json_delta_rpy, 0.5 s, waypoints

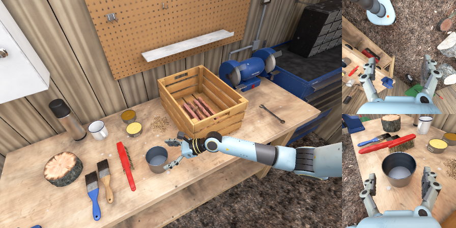R 581 -337 84, 86 23 -46, 26 -96 0, 104. L 267 331 498, 0 0 -100, 0 100 0, 104. Camera 360 35 771, 29 -64 -71, -94 -33 -9

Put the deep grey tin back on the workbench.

{"right": {"position": {"x": -27.4, "y": -8.0, "z": 82.4}, "rotation": {"roll": -4.4, "pitch": 16.4, "yaw": -0.8}, "grip": 0.99}, "left": {"position": {"x": 0.3, "y": 0.1, "z": 0.0}}}
